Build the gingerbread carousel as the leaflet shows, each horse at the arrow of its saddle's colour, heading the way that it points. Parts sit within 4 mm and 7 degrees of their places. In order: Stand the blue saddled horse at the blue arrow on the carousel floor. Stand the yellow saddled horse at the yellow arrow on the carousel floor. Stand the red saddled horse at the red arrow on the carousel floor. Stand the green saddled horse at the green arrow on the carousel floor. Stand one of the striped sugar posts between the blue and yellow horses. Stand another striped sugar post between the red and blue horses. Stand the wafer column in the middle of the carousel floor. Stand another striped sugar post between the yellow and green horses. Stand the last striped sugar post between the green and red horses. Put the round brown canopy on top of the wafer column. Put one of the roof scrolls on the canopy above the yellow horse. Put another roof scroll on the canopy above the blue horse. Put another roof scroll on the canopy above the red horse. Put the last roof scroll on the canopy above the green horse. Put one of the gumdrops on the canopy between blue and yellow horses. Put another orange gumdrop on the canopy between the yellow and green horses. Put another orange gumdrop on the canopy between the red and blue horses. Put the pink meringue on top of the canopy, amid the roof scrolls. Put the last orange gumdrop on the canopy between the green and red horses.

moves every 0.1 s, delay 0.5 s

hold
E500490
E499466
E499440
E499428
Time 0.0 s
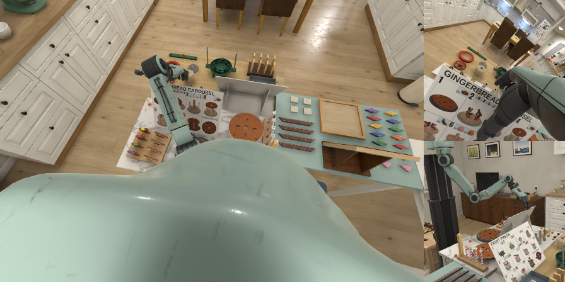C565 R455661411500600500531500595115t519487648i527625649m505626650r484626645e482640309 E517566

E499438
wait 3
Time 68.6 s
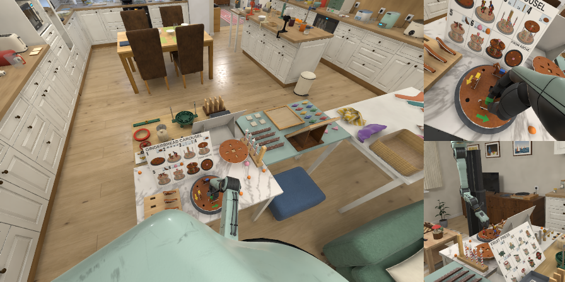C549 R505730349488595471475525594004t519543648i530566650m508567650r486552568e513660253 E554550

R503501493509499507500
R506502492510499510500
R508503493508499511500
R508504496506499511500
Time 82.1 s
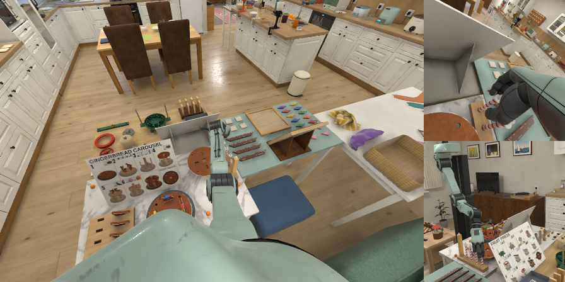C549 R517698433499600501543500590034t519530649i530582650m508582650r486548580e510630318 E554550

Rt500505500i500495500m500495500
Rt500505500i500495500m500495500
Rt500506500i500495500m500495500
Rt500506500i500495500m500495500
Rt500506500i500495500m500495500
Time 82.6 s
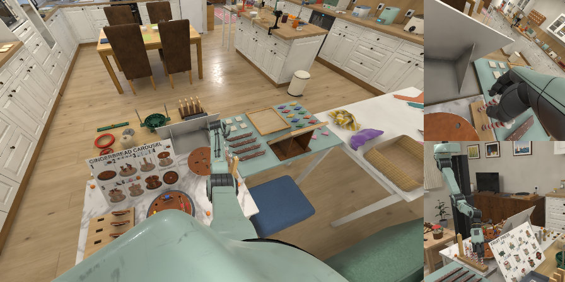C549 R517698433499600501543500590021t519537649i530578650m508577650r486548580e510630318 E554550

Rt500506500i500495500m500494500
R500495500t500503499i500499500m500499500
R500486500t501507497i500498499m500498498r500500499
R500476500500499501500t501510496i499496498m500496497r500500496
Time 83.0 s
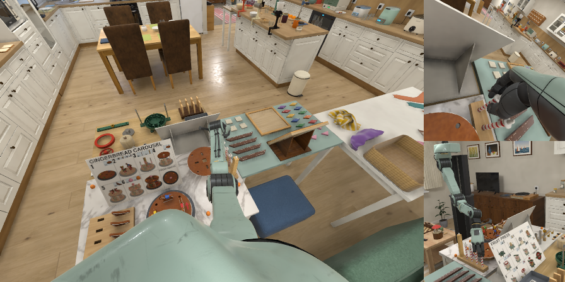C549 R517698433499600500543500590008t519544649i530571650m508570650r486548580e510630318 E554550

R499468498500498501500t501511496i499495498m499495497
R496461493499496501500r500500496
R491457486499495502500i499494498m500495498r500500497
R486458479499494502500r500500497
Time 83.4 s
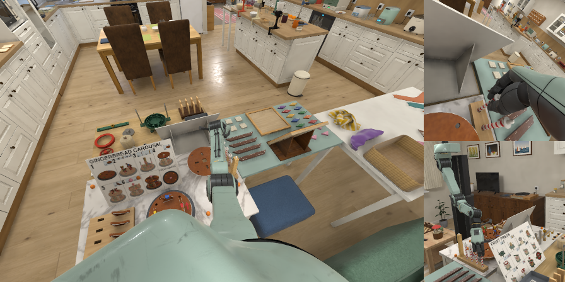C549 R517696433499600500543500590003t519546650i531569651m508568651r486548580e510631318 E554550

R479466470498493502500r500501497
R473473463498492502500
R469482457498491502500r500501497
R467489453497491502500
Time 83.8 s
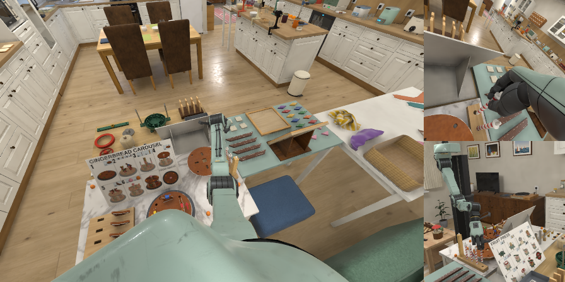C549 R515681431498600501539500592000t519549648i531569650m508566649r486548575e510633315 E554550

R465495451496490503500r500501497
R464499451496490503500
R463501451496490503500
R462501452496489502500r500502499
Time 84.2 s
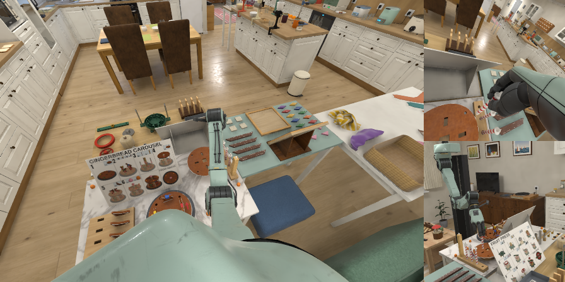C549 R505667417495600500529502596000t520548648i531568650m508566649r486549571e508641305 E554550

R460500454496489502500
R459500455496490502500
R457501456496490502500
R456501458496490502500
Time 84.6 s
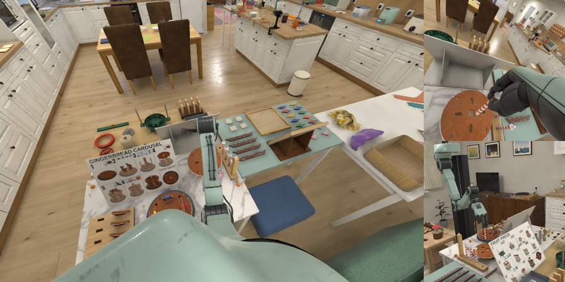C549 R489665395492600495514506599000t520548648i531568650m508566649r486550568e504649292 E554550

R454500460496490502500
R452500461496490502500
R451504462496490502500
R452508465497491502500i498493497
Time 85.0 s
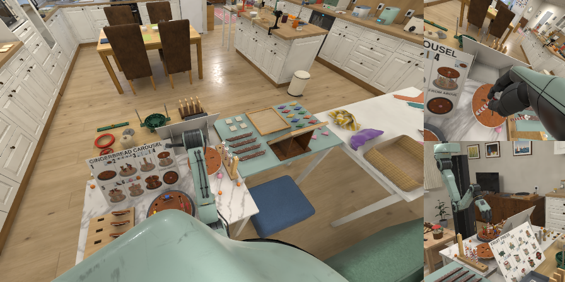C549 R471665375491599490498510600000t520548648i531568650m508566649r486552567e501654281 E554550

R454517467497491501500
R458527469497492501500
R469538477497493501500
R481543486498494501500
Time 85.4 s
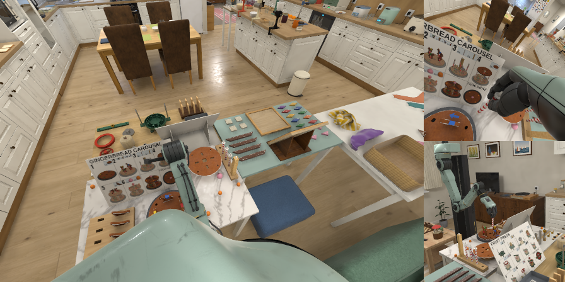C549 R451665357491598484483514598000t519548648i531568650m508566649r486552567e496655274 E554550

R491537493498496501500
R497525498499498501500
R499513500500499501500
hold
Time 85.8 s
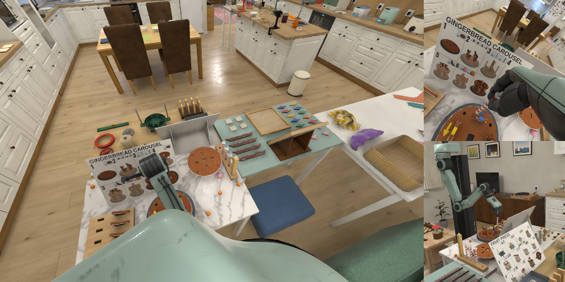C549 R432674343493598480471518594000t519548648i531568650m508566649r486552567e495657268 E554550

hold
hold
R501500500
hold
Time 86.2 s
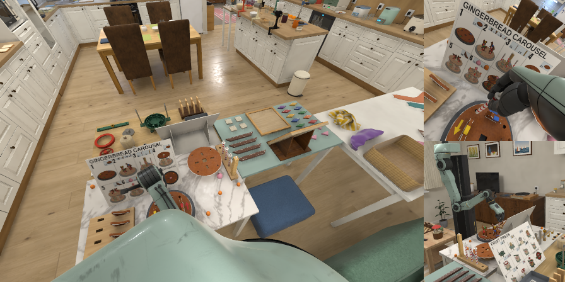C549 R428688340494597477466520592000t519548648i531568650m508566649r486552567e497658264 E554550

R500500500
hold
hold
hold
hold
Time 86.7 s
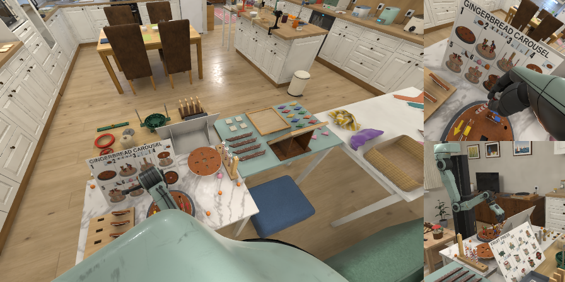C549 R428688340493597477465519592000t519548648i531568650m508566649r486552567e497658264 E554550

R500500501
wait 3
R501504497503501502500
R502507495506501504500
R502507495504501503500
R501504498t502509497m500498499
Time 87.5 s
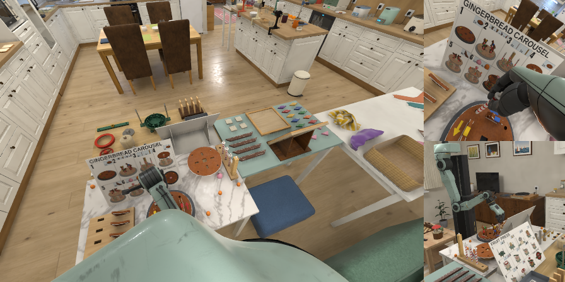C549 R428688341493597477465519592000t519548648i531568650m508566649r486552567e497658264 E554550

R500504500
R500503501
R500502501
R501501501501500500500
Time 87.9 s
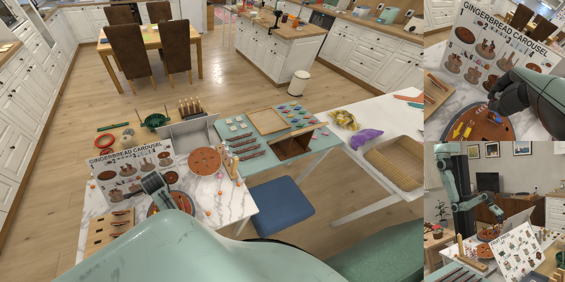C549 R428691340489598482466513593000t519548648i531568650m508566649r486552567e500659260 E554550

R501500500503500500500
R499500497505500499500
R498500493507500498500
R497501489510500497500
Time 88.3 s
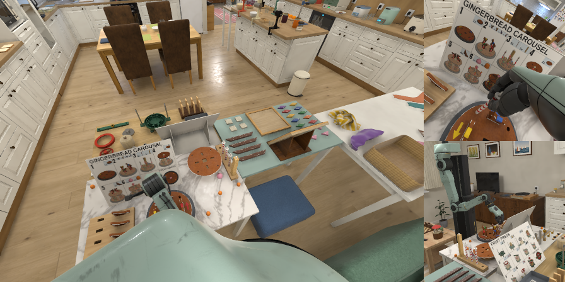C549 R428692340489598482466513593000t520548648i531568650m508566649r486552567e501659259 E554550

R496501487511500497500
R497502486510500498500
R498504489508500498500
R498506494505500499500
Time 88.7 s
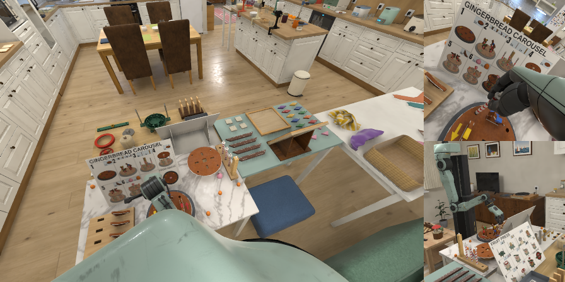C549 R428692339491599489467507594000t520548648i531568650m508566649r486552567e502659256 E554550

R499507497
R500507498
Ri498492497
hold
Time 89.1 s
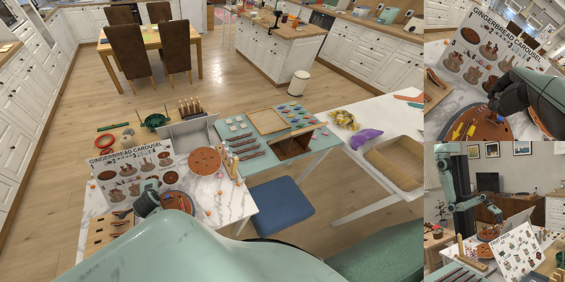C549 R427693334495600505467494594000t520548648i531568650m508566649r486552567e507660250 E554550

hold
hold
Rt501504499i499496499m500499500
R500500500t500501500i500500501m500499500
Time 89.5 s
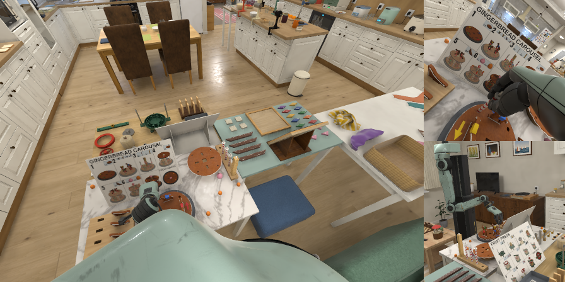C549 R427696333495600506467493594000t520548648i531568650m508566649r486552567e508660249 E554550

Rt500499500i500501500m500501500
hold
Rt500499500i500501499m500502500
Rt500499500m500502500
Rt500495500i500505500m500506500r500500501
Rt500490500i500509500m500511500r500498505
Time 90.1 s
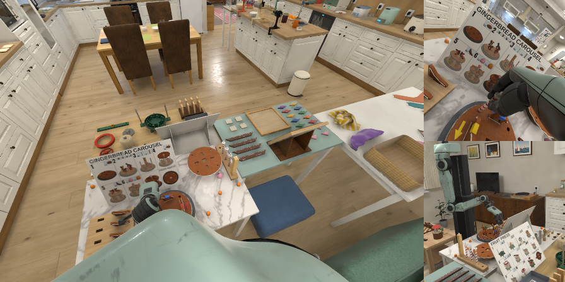C549 R426696333495600506467493594002t520547649i531569650m508567650r486552567e508660249 E554550

Rt500487500i500513499m500515500r500499506
Rt500488500i499514499m500516500r500499506
Ri498508500m500508500r500499506
Ri499500501m500500501r500498505
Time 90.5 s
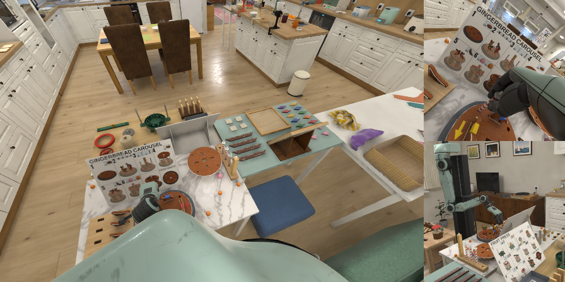C549 R426696333495600506467493594006t519545649i532572650m508569649r486552567e508660249 E554550

R500500498i500495501m500496501r500498504
R502500495
R503500494
R503500494i500499500
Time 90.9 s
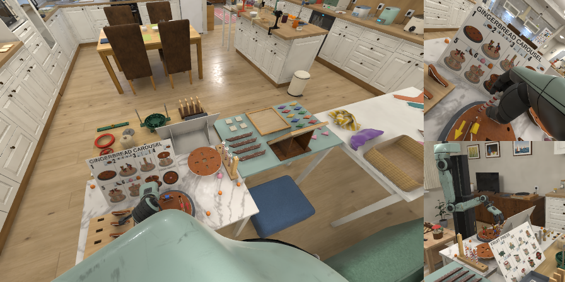C549 R426696333495600506467493594037t519531649i531588649m508587649r486550575e508660249 E554550

R502500495
hold
hold
hold
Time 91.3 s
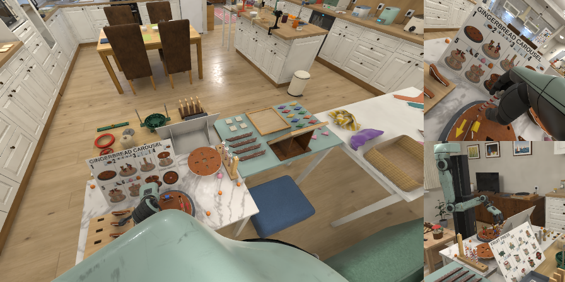C549 R427696332495600506467492594034t519530649i531583650m508583650r486548579e509660248 E554550

R499489503
R498477506
R498467511500500499500
R501463517500501499500
R517470528499505499500
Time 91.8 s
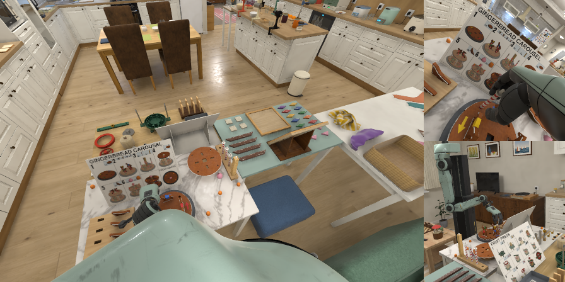C549 R428696330495600506467493594034t519530649i531583650m508583650r486548579e510660247 E554550

R535483539499508499500
R544492543500509500500
R547496543500510499500
R547498543499511499500
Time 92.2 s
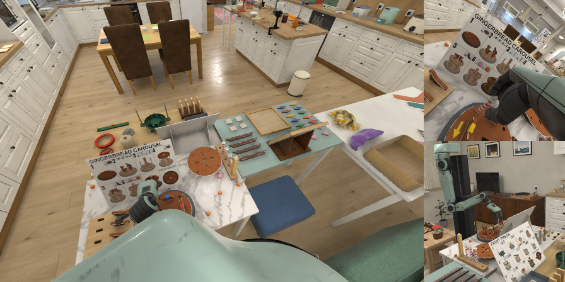C549 R427685334495600506467492594034t519530649i531583650m508583650r486548579e504660252 E554550

R546498543499512499500
R547499543500513498500
R547499543500513499500
R547498543500513499500
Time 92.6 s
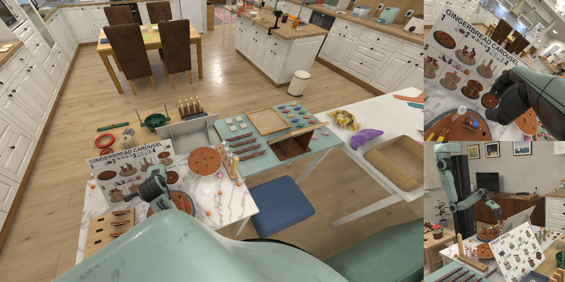C549 R443678351496600505478494597034t519530649i531583650m508583650r486548579e502659258 E554550

R547498543500513499500
R546499543500512499500
R546499544500512499500
R547498544499513499500
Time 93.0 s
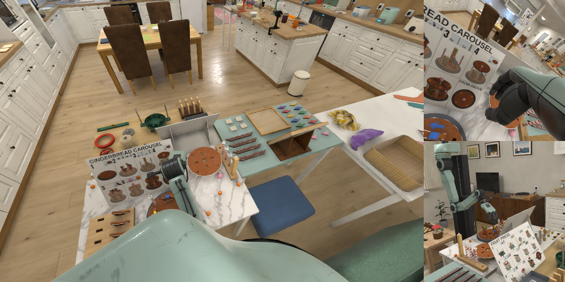C549 R464677370498600504496496600034t519530649i531583650m508583650r486548579e502657268 E554550

R547498543500512499500
R547498543500511499500
R546499542500511499500
R543501540500510499500
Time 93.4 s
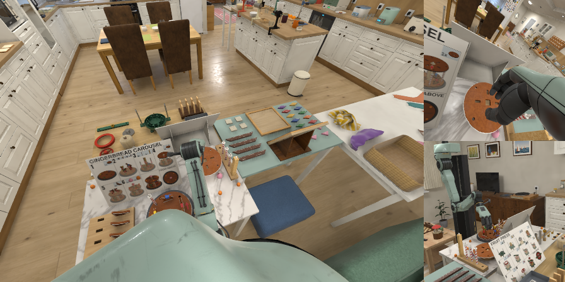C549 R485676389499600502515498599034t519530649i531583650m508583650r486548579e504653282 E554550

R537504535501508499500
R525509523501505499500
R512513511501503499500
R504509504
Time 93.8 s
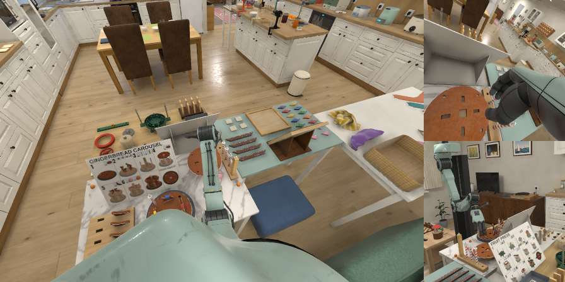C549 R506676408500600500532500595034t519530649i531583650m508583650r486548579e508645299 E554550

hold
hold
hold
hold
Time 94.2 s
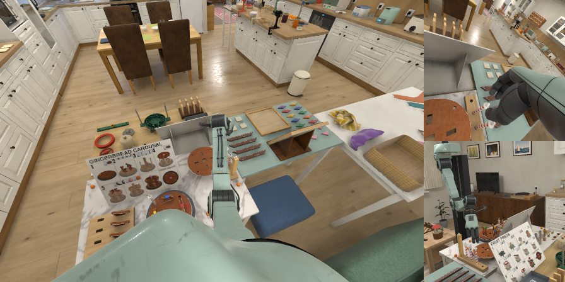C549 R520679421500600499542501591034t519530649i531583650m508583650r486548579e512639308 E554550

hold
hold
R500510499
R501521499500500501500
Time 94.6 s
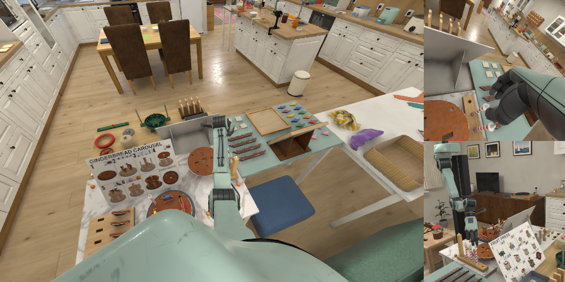C549 R521680421501600500543500590034t519530649i531583650m508583650r486548579e512639308 E554550

R501529499
R501531499
R501528499
R501521499501500501500
R500511499
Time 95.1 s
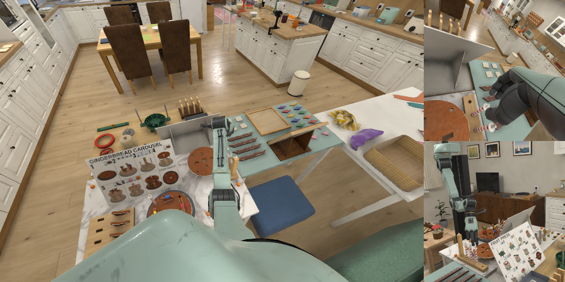C549 R521683421501600500543500590034t519530649i531583650m508583650r486548579e512640307 E554550

hold
hold
Rt500501500i500498500m500498500
Rt500504500i500495500m500495500
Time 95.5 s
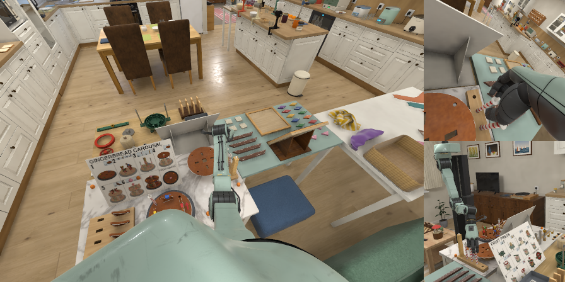C549 R521696421500600500543501590034t519530649i531583650m508583650r486548579e512641306 E554550

Ri500495500m500495500
Rt500504500i500494500m500495500
Rt500504500i500494500m500495500
Rt500504500i500494500m500495500
Rt500504500i500494500m500494500
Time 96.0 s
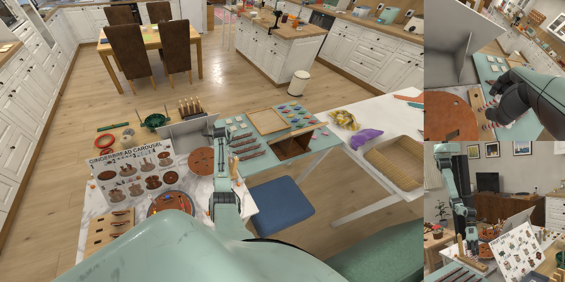C549 R521698421499600500543500591032t519530649i531582650m508582650r486548579e512641305 E554550

Rt500504500i500494500m500494500
Rt500504500i500494500m500494500
Rt500504500i500494500m500494500
Rt500504500i500494499m500494499
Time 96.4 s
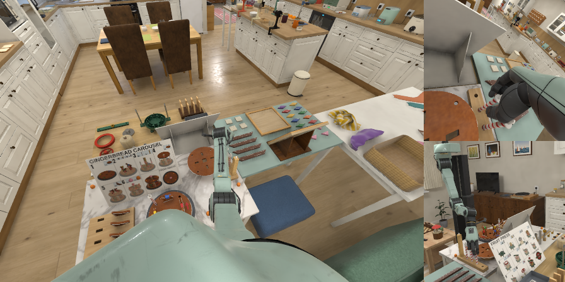C549 R521698421499600500543500591019t520536649i531574650m508575650r486548579e512641305 E554550

Rt500504500
Rt500503499i499498499m500499499
Rt500507497i499497499m500498498r500501498
R501499500t501510496i499496498m499496497r500500496
